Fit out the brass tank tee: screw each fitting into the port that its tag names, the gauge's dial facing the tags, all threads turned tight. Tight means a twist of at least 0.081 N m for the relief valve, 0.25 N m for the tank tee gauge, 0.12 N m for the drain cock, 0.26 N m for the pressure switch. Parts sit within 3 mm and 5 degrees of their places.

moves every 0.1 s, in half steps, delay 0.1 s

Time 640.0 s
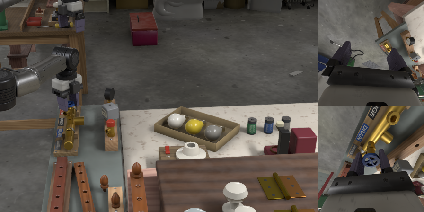C525 R419700667499600500571500571039e383651594 L410661767500600497574498433094e376632841

R500500500500612500500e500498500
R500500500500612500500
R500500500500612500500
R500500500499612498500
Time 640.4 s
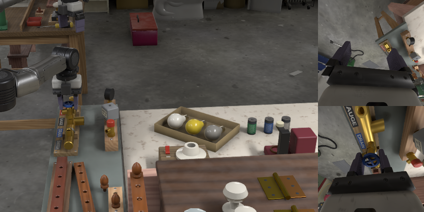C525 R419700668500600501599500485039e383652594 L410661767500600497574498433094e376632841

R500500500500610500500
R500500500500610500500e499496498
R500500500499612498500
R500500500500612500500
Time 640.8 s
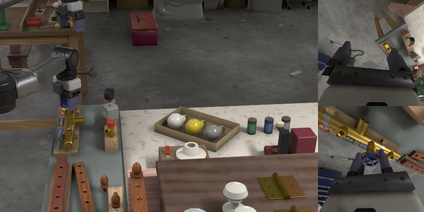C525 R419700667500600501555500417039e383652594 L410661767500600497574498433094e376632841

R500500500500610500500
R500500500500612500500
R500500500500612500500
R500500500500612500500e499498498
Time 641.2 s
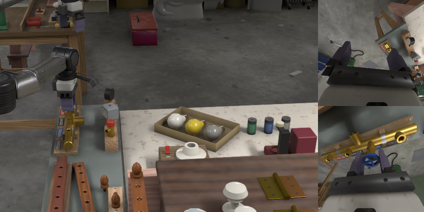C525 R419700667500600500475500403039e383654594 L410661767500600497574498433094e376632841

R500500500500610500500
R500500500500608500500
R500500500500600500500
R500500500500586500510
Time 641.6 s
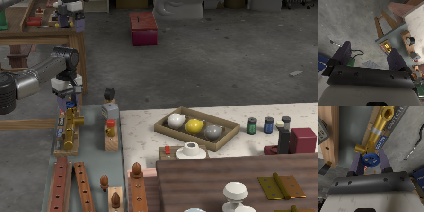C525 R419701667500600500417500444039e383654594 L410661767500600497574498433094e376632841

R500500500500554500500
R500500500500522500500
hold
hold
